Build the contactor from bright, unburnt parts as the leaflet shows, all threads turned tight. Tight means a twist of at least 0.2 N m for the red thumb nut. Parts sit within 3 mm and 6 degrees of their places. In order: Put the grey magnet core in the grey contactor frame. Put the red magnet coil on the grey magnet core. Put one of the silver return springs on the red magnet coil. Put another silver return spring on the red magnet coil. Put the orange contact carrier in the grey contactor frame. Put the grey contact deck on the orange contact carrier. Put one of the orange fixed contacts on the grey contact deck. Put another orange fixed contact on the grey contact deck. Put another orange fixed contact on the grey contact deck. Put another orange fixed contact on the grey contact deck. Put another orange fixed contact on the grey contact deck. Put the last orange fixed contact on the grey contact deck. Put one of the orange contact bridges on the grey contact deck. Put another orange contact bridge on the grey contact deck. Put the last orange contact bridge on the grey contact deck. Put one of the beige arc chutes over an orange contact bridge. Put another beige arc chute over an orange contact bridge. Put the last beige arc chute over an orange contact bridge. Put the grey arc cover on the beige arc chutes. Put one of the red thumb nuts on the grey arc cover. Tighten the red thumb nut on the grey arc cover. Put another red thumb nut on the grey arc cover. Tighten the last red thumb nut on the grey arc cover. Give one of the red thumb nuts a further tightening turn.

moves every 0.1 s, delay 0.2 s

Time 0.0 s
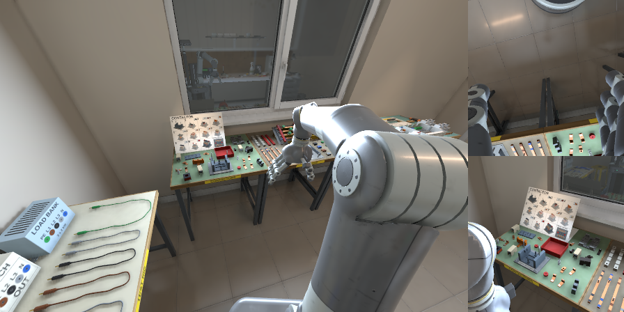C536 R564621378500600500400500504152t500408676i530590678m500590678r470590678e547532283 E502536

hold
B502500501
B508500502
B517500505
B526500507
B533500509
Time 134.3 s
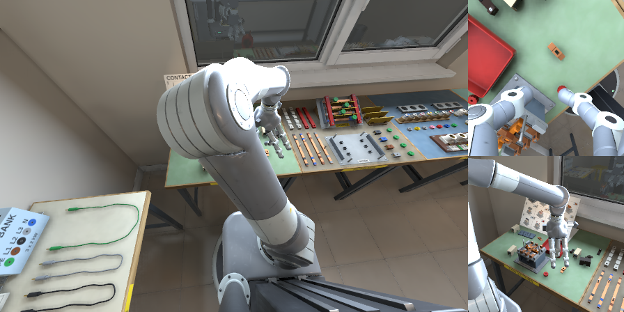C556 R538645371501600498571498430035t500470676i530623659m500528679r470624657e493537295 E497556

R510531503
R503523500500501499500
R500512499
Ri500503497
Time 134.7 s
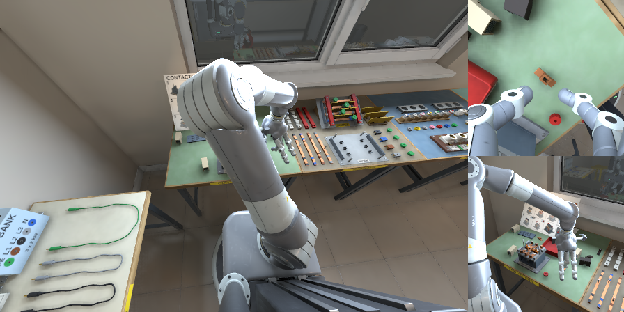C556 R546659373501600498569498428035t500470676i530623659m500528679r470624657e493543305 E497556

R499500500501500500500
hold
hold
R500504500
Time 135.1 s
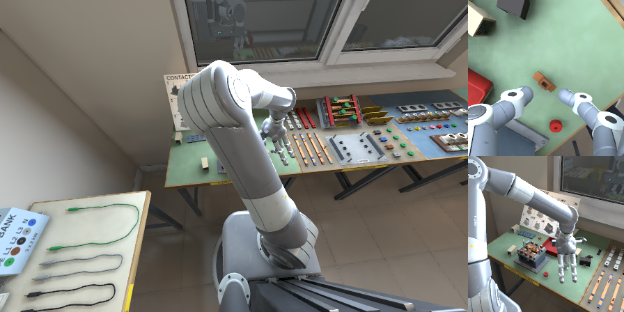C556 R546661373501600499569498427035t500470676i530622659m500528679r470624657e493543306 E497556

R500509500
R501513500
R501515500t500504500i500502498m500494499
R500515500t500505500
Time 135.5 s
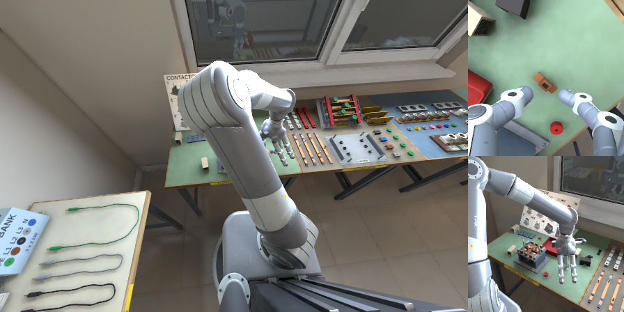C556 R546664373501600499569498427035t500470676i530622659m500528679r470624657e492544307 E497556

R500512500t500505500m500494500
R500506500t500505500m500495500
Rt500505500m500496500
R500500500t500501500m500499500
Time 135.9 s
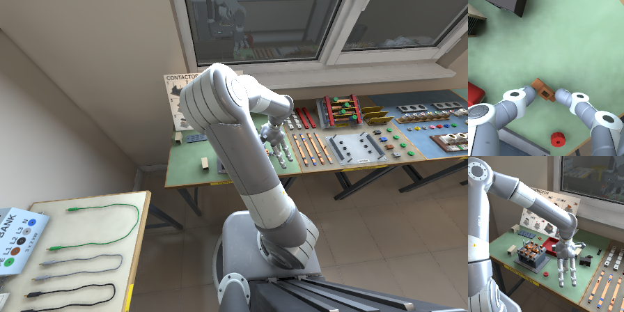C556 R546670373501600499569498427025t500474676i530621660m500522678r470624657e492546310 E497556

Rt500503499i500502498m500494498r500499501
Rt500505498i500499501m500490496r500493506
Rt500507497i500494504m500487495
R500499500i500492506m500489496r500492506
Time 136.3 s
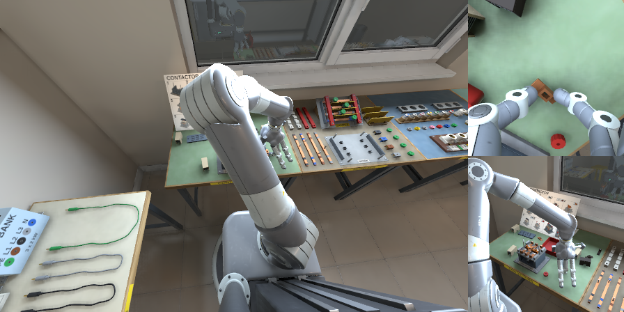C556 R546670373501600499569498427020t500476676i530621661m500520678r470624658e492546310 E497556

R500493500t500507498i500492506r500492506
R500484500i500492505r500492506
R500471500i500492505r500492505
R498460499500499501500i500492505r500492505
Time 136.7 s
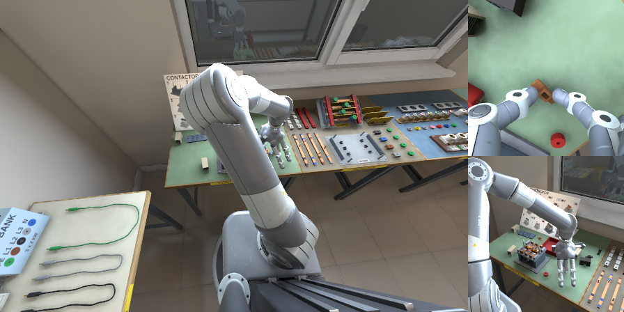C556 R546668373501600499569498427019t500477675i530613667m500519677r470614665e492545308 E497556

R491453497499498501500i500492505r500492505
R483451495499498500500i500492504r500492505
R472457493500498500500i500495503r500492504
R462465490499498500500
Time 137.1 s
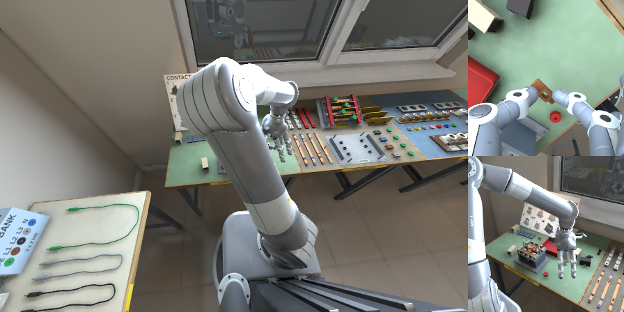C556 R543649372501600499570499429019t500477675i530603673m500519677r470605672e494537295 E497556

R455474489499498500500i500497501
R450482488499498500500i500499500r500496502
R448485486499498500500
R448487486499498500500i500497501r500497501
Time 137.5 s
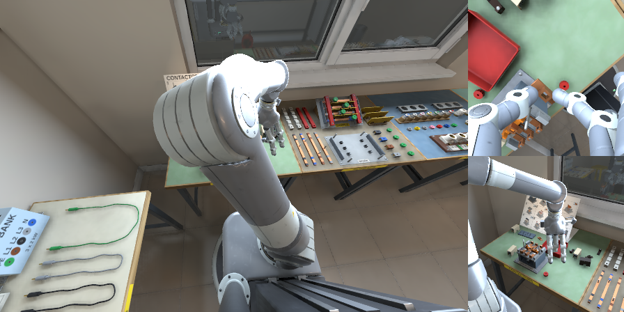C556 R526635368501600500572499431019t500477676i530598675m500519677r470598675e491534279 E497556

R448491486499498501500
R450498487499498501500
R457514489500498501500e486508487
R468529492500498501500e485510496
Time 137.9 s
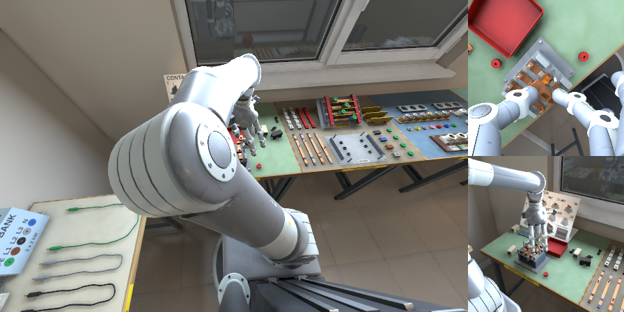C556 R503630362501600499574499433019t500477676i530595676m500519677r470594676e484537267 E497556

R484532496e487510503
R496526499e492507506
R500514500
R500504500500500500500
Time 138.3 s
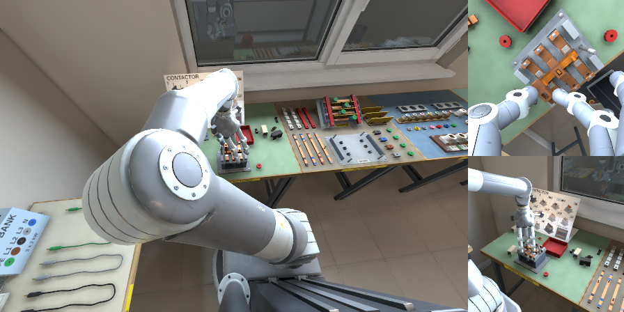C556 R492641359501600499575498434019t500477676i530594676m500519677r470594676e478541267 E497556

hold
hold
hold
R501500499500498500500
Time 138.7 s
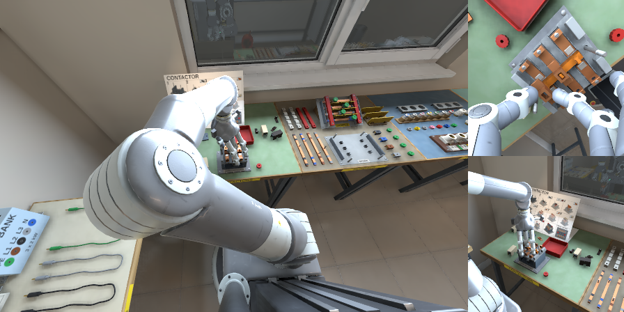C556 R491644359501600499575498434019t500477676i530594676m500519677r470594676e477542268 E497556

R501501499500497500500
R501503500
R501505500
R500506500
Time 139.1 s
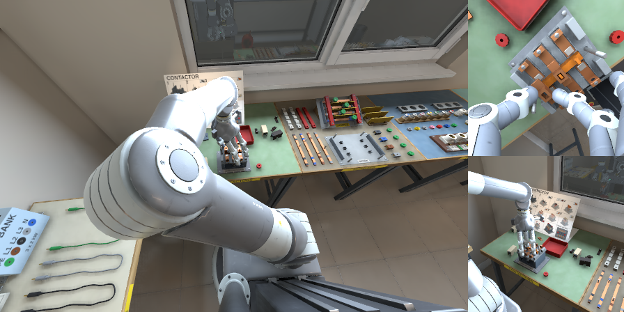C556 R492644359501600499577499436019t500477676i530594676m500519677r470594676e478541268 E497556

R500505500
R500505500
R500505500
hold
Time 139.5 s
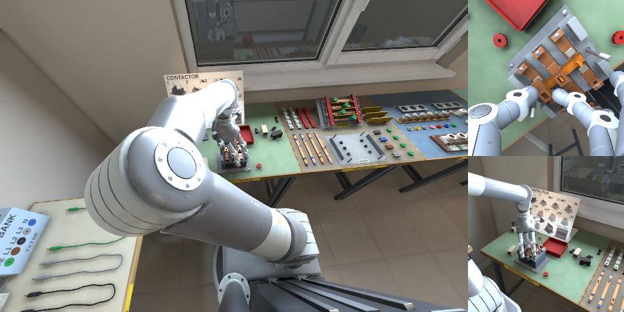C556 R492647359501600499577498436019t500477676i530594676m500519677r470594676e477542269 E497556

hold
Rt500505498m500491497
R500500500t500502499m500497499
Rt500499500m500501500
R500498500t500497500m500502500
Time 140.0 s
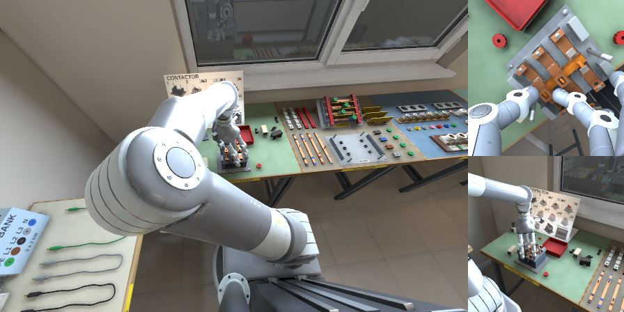C556 R492647359501600499577499436018t500478675i530594676m500519678r470594676e477542269 E497556

R500490500m500502500
R499482502500499500500
R497482508500491501500i500510495m500502500r500510495
R495487515499481501500t500496500i500517491m500505500r500517491
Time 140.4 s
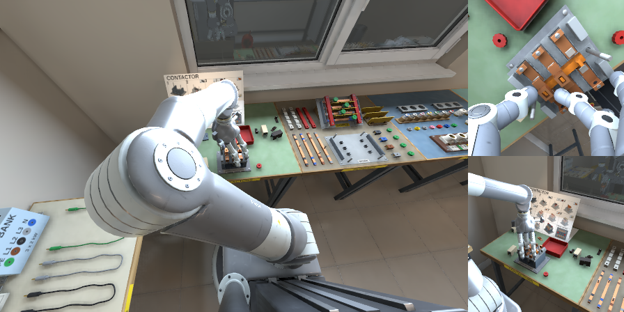C556 R492644359501600499577499436023t500475675i530594676m500522678r470594676e478541267 E497556

R494494519498470500500t500495501i500520488m500505500r500517491
R493499518498460500500i500516489r500516490
R493502517498455501500i500514490m500502500r500514490
R494503517498455501500i500510492r500511491
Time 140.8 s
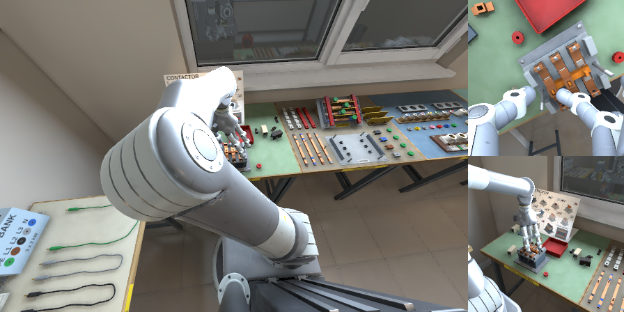C556 R489640365501600497595498468031t500472676i530612667m500526678r470611668e486537276 E497556

R494503517498455501500t500499500i500506495r500507494
R493504516499454500500
R493504516499454499500i500503497r500502498
R493504516499454499500i500503497e502504515
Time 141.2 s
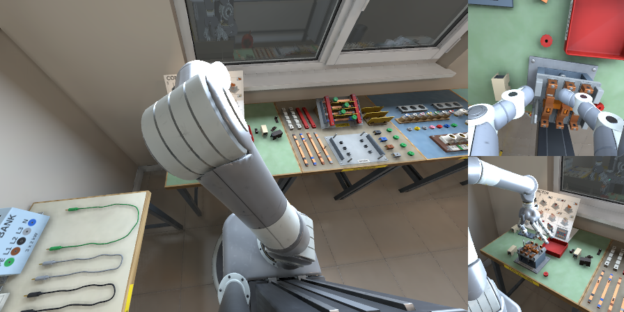C556 R487641373504600495593499538034t500470676i530621660m500528678r470623658e492536286 E497556

R494505516499455499500e501504514
R494505515499455499500e503502513
R494505515499454498500i500503497e504501511
R494505516500454498500e504501509
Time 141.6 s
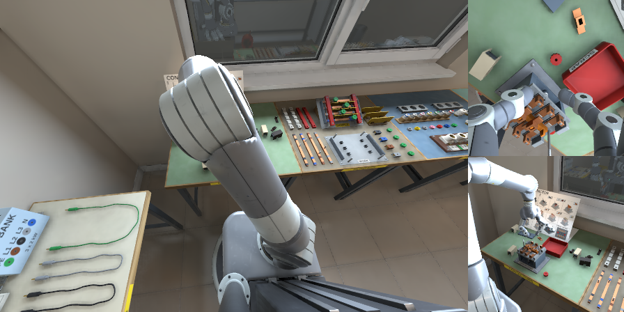C556 R484643380509600497545499589034t500470676i530620661m500528678r470624657e493537293 E497556

R494505515501454498500i500503497
R494505515501454498500i500503497
R494505515501455499500i500503497
R494506515501455499500i500503497
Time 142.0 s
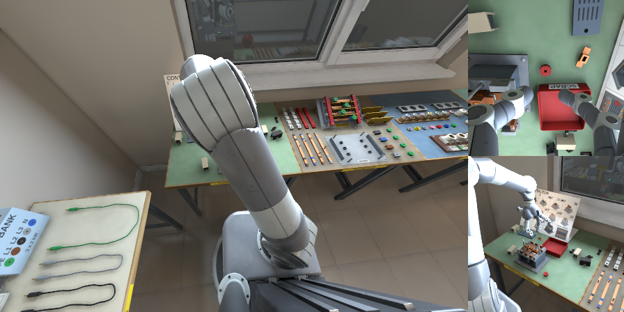C556 R481646387512599504475499597034t500470676i530618663m500528678r470624657e495537297 E497556

R495506514502454499500
R495506514502454499500i500505496
R496507515502454499500i500506495e512499508
R496508515503455500500e513499510
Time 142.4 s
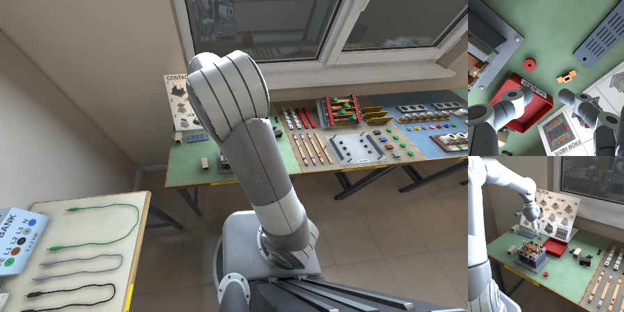C556 R478649394508599513417499556035t500470676i530615665m500528678r470624657e501537301 E497556

R495509513503456501500i500505496e516499512
R496509513502457501500i500505496
R497512512502462501500i500505496
R497514511502470501500i500503497
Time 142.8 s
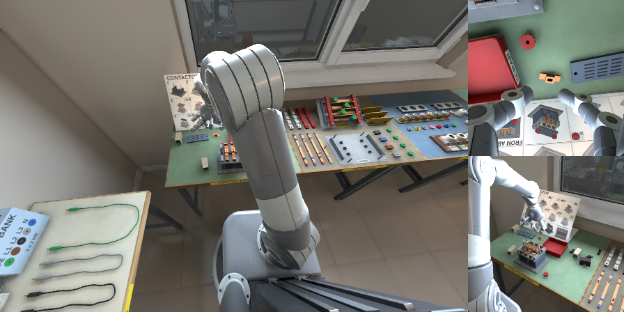C556 R476652401497598518401499490035t500470676i530620661m500528678r470624657e507537307 E497556

R498516507501482501500
R499517503501492501500
R500512500
hold
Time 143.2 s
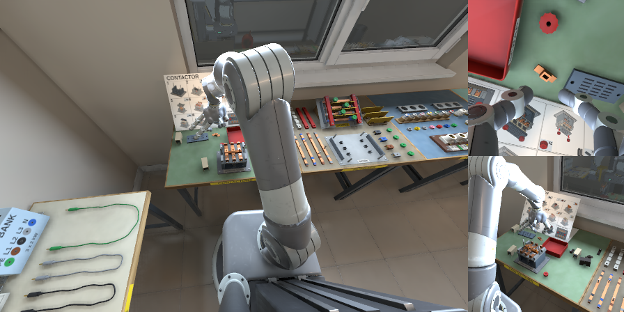C556 R474659405489598517412498453035t500470676i530624658m500528678r470624657e510540314 E497556

R500500500500500500500
hold
hold
R500503500
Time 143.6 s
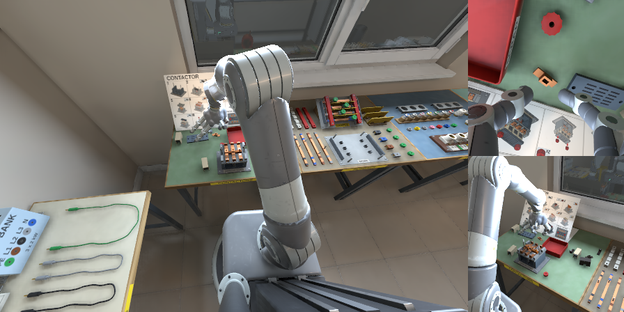C556 R475661405489598518412499452035t500470676i530624657m500528678r470624657e510540314 E497556

R499508500
R499513501
R499516501499501500500t500504500m500497500
R500515500t500506500m500495500
